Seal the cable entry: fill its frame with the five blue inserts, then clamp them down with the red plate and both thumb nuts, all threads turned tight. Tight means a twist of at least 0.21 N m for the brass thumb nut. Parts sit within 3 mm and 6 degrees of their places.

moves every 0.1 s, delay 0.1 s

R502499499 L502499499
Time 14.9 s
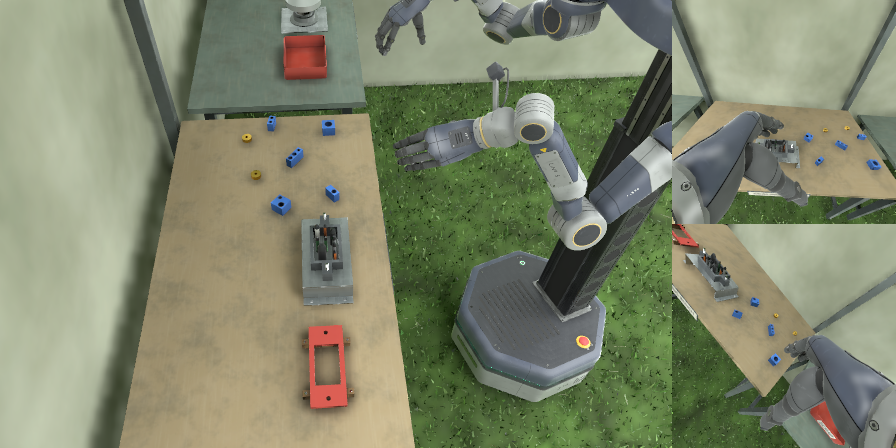C551 R543714582500600500407500462096t515488623i521606624m504606625r487607622l472604602e619716612 L543695465471575560593507537096t515512623i521394624m504394625r487393622l472396602e623725435

B502500499
B508499497
B517497494
L498501499 B526496491
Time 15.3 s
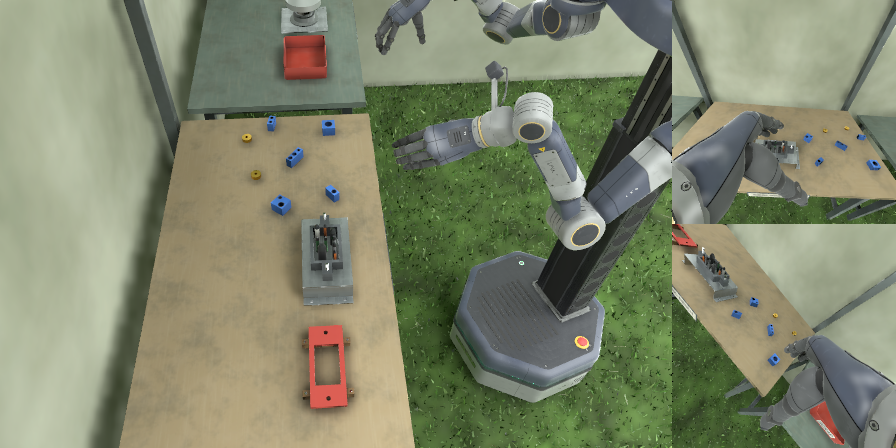C551 R543713582500600500407500463096t515488623i521606624m504606625r487607622l472604602e618716612 L541694465471575560593507536096t515512623i521394624m504394625r487393622l472396602e622725435

B533495489
R497501499 B540494487
B545493484
B549492482
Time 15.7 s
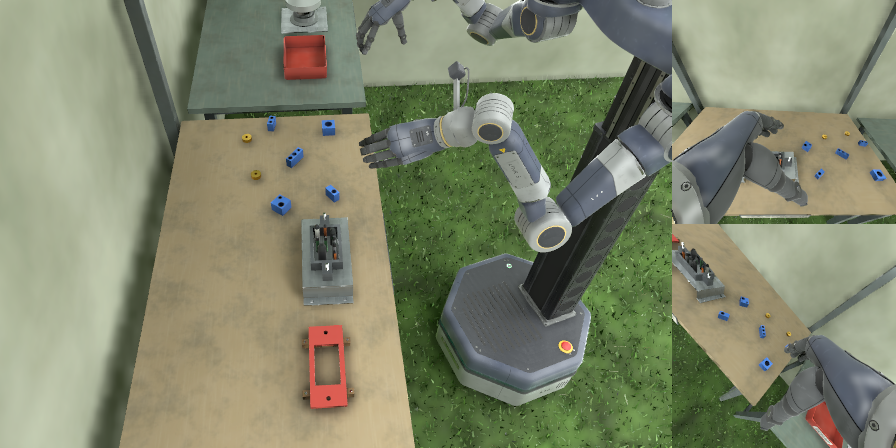C551 R528714584501600500406500466096t515488623i521606624m504606625r487607622l472604602e607716610 L522695467474575561594506533096t515512623i521394624m504394625r487393622l472396602e605725434

B552492482
B554491482
B555491482
B555491482
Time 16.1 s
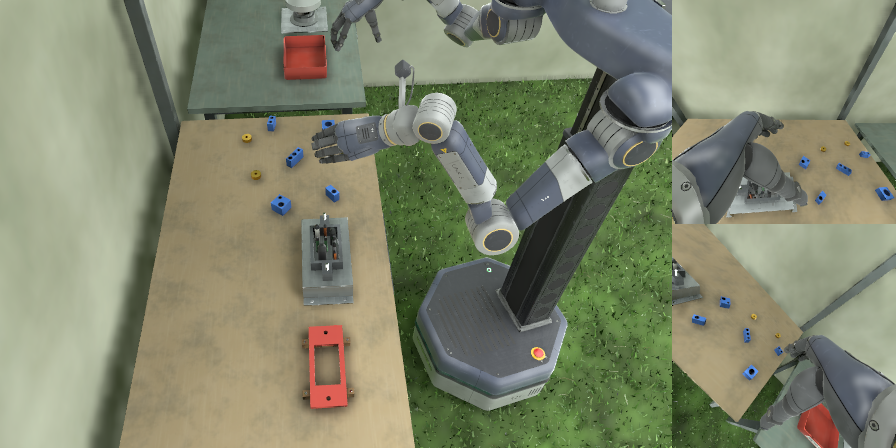C551 R510713587500600500404500472096t515488623i521606624m504606625r487607622l472604602e590716609 L498695470477575562596507527096t515512623i521394624m504394625r487393622l472396602e578725433

B553491482
B549491482
B545493484
B540494486
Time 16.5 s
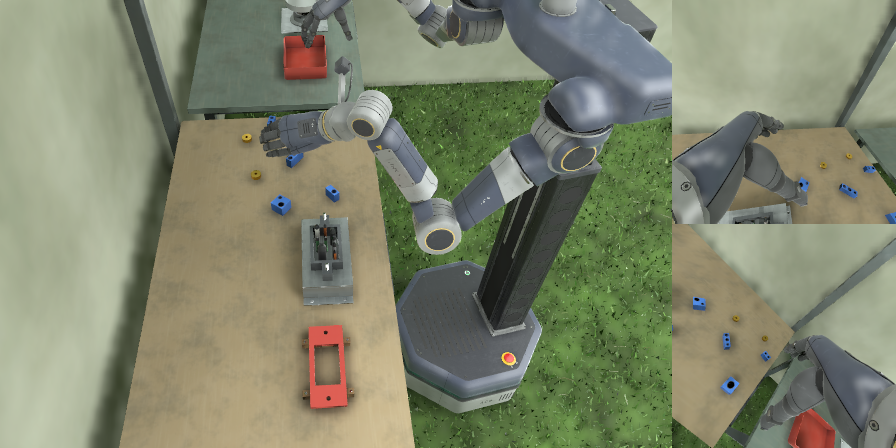C551 R491714591501600500403501477096t515488623i521606624m504606625r487607622l472604602e572716609 L472695476481575563597506522096t515512623i521394624m504394625r487393622l472396602e551725434

B533495489
B526496491
B518497494
B510498496
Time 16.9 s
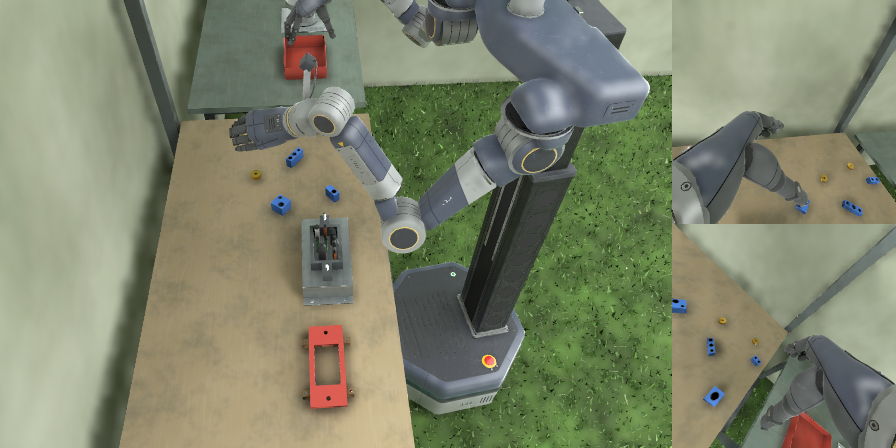C551 R480714594500600500402500480096t515488623i521606624m504606625r487607622l472604602e561716609 L457695479483575564598506518096t515512623i521394624m504394625r487393622l472396602e533725435

hold
hold
hold
hold
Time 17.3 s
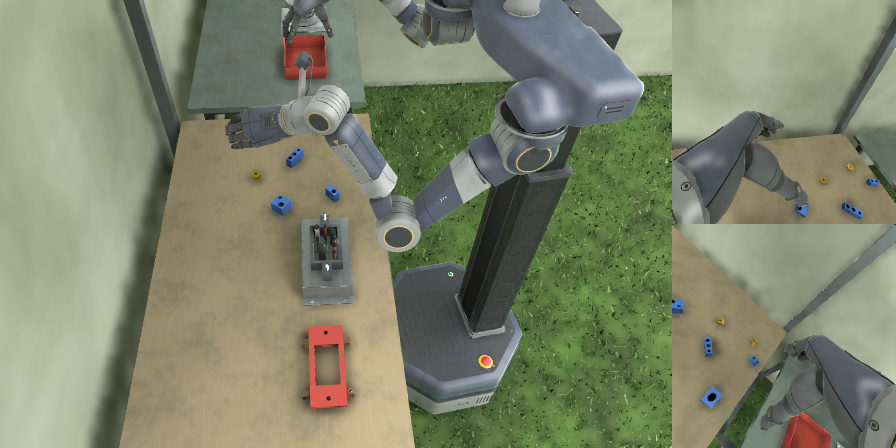C551 R480714595500600500402500481096t515488623i521606624m504606625r487607622l472604602e559716609 L457695480483575564598507518096t515512623i521394624m504394625r487393622l472396602e530725435

hold
hold
hold
hold
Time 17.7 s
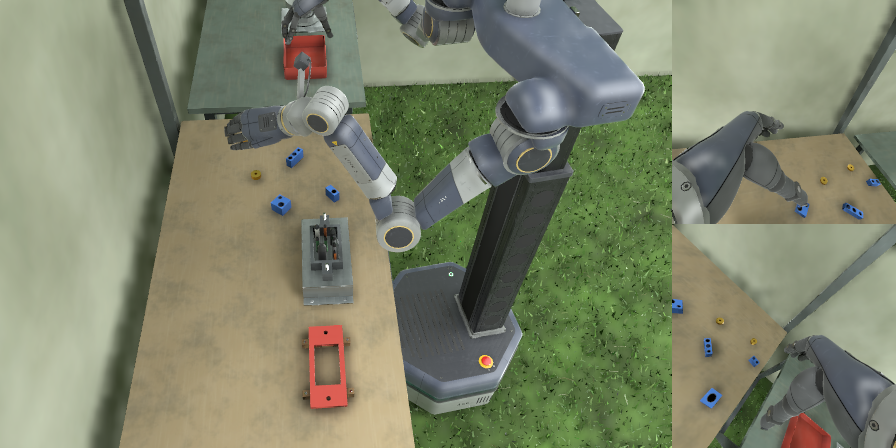C551 R479714595501600500402500481096t515488623i521606624m504606625r487607622l472604602e559716609 L456695479483575564598506518096t515512623i521394624m504394625r487393622l472396602e530725435

hold
hold
Rm500499500
Ri498500500m500488501r500494501l500499500
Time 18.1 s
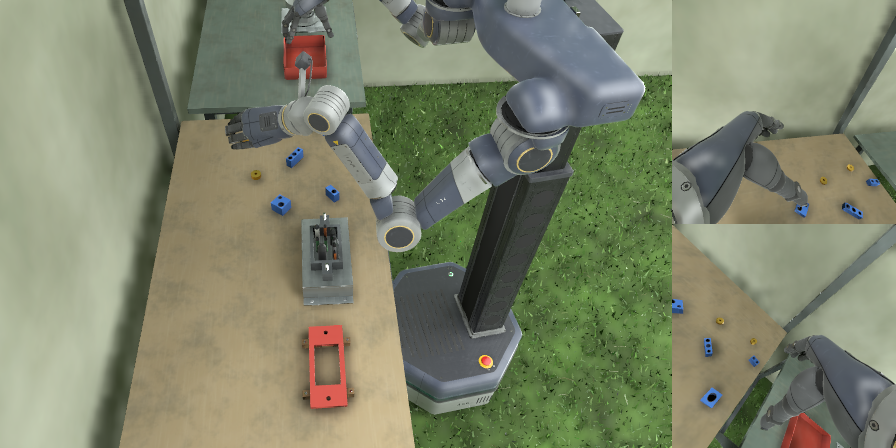C551 R480714595500600500402500481096t515488623i521606624m504606625r487607622l472604602e559716609 L456695479483575564598506518096t515512623i521394624m504394625r487393622l472396602e530725435

Ri496500500m500457488r500467498l502482507
Ri495500500m502442464r502438474l505451500
Rm502456455r502445453l507438474
Ri498500500m502481466r503470452l505457455
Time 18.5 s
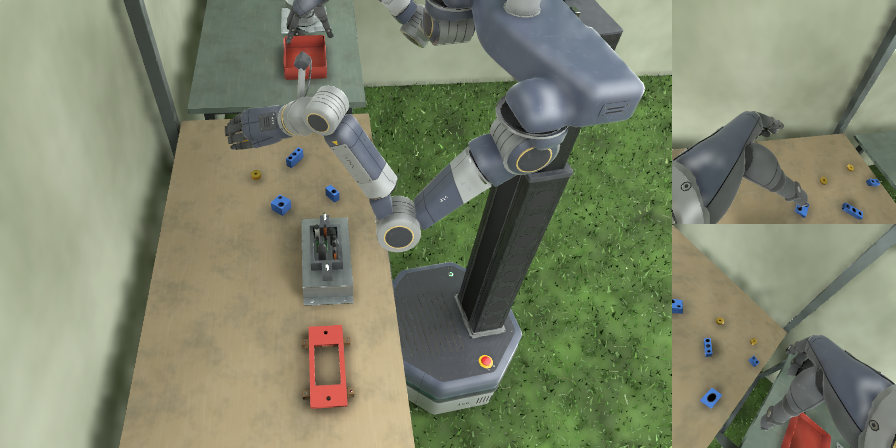C551 R479714595500600500402500481076t515488623i517605624m505553602r487555609l474568608e559716609 L456695480483575564598506518096t515512623i521394624m504394625r487393622l472396602e530725435

Rm501495485l503484459
Rm500498493l500499480
Rm500500495
R498503499500501500500t500507501i500493501r500501496l500501498 L503501495500498500500
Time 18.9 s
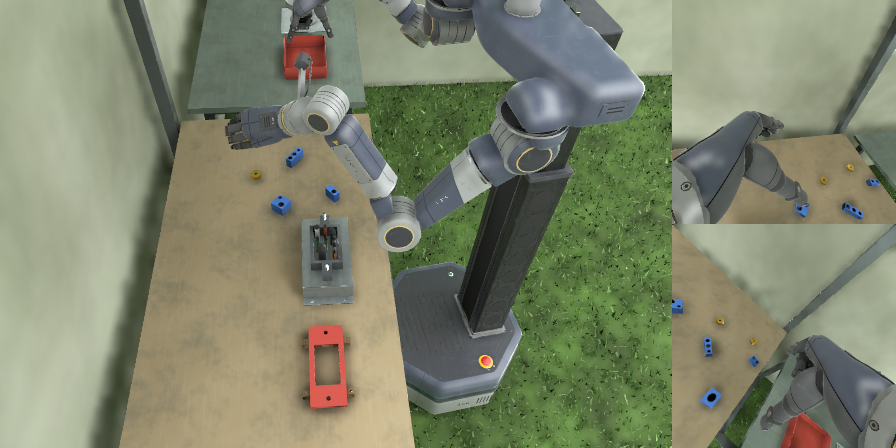C551 R480714595500600500402500481071t515488623i516605624m506543577r490540570l478538561e559716609 L456695480483575564598506518096t515512623i521394624m504394625r487393622l472396602e530725435

R493511498500503500500t500512501i500489501 L507504486498495499500
R485523496500506500500t500512501i500488501 L512510473497490498500
R475537494500509500500t500513500i500487500 L518516458495483497500
R468547493501511501500t500513500i500486500 L522520448495478497500
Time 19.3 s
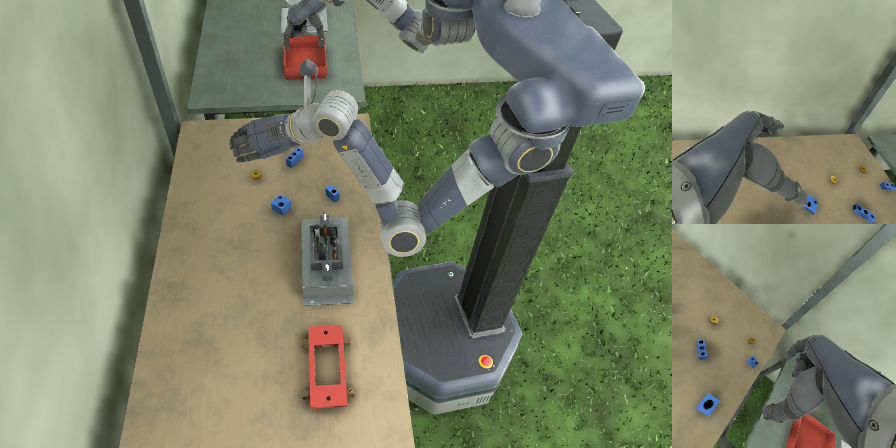C551 R474722594501600499401501488053t515500624i516593625m506544574r490541566l478539560e558719607 L459698471477577559595505530096t515512623i521394624m504394625r487393622l472396602e532727434

R465552493501512501500t500513500i500487500e491519482 L523521444495476498500
R465554493500512501500t500513500i500487500e490517482 L524522442496476499500
R466555494500512501500t500511500i500490500e488516480 L524523442497475499500
R469554494501511501500t500508500i500495500e488514481 L524523443498475500500
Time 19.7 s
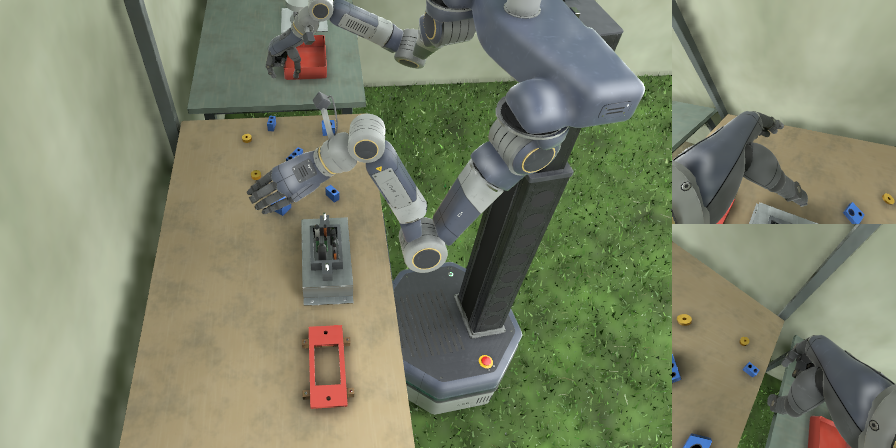C551 R458745591501600499400501505029t515516624i516576625m506544574r490541566l478539560e554728599 L468708445460581543579506562096t515512623i521394624m504394625r487393622l472396602e544736430

R475551495501510501500t500501500i500497500e490512483 L524523443499475502500
R482543496501507501500t500502500 L524523442500475504500
R491530498t500506499i500492499m500500499r500500499l501500499 L524523442501476505500
R498518499500502501500t500502500i499499500m500499500r500499500l501500500 L524523443502476506500
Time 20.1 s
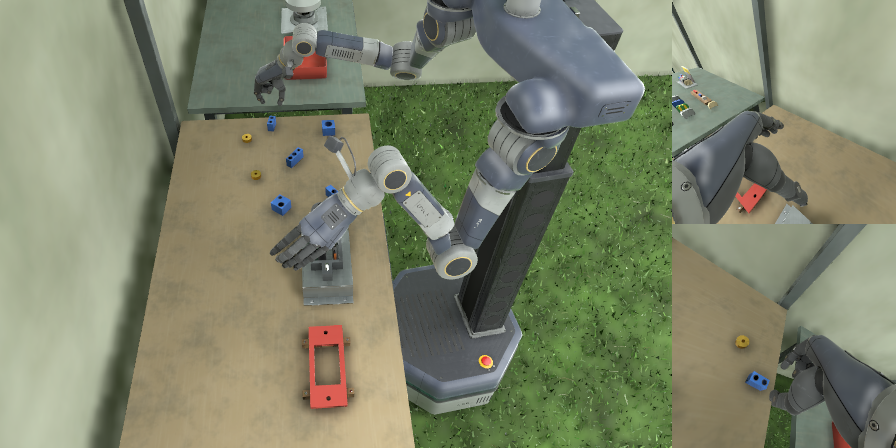C551 R448766590501600500402501517022t515521624i516572625m506544574r490541566l478539560e549733592 L477718419444579524550509586096t515512623i521394624m504394625r487393622l472396602e560745431

Rt500508499i500492499m500500499r500500499l501500499 L524524443503476507500
R501501500t500498500i500503500m500500501r501500500l500499500 L523523445504477508500
Ri500503500 L521521449505479508500
L518518458504483508500
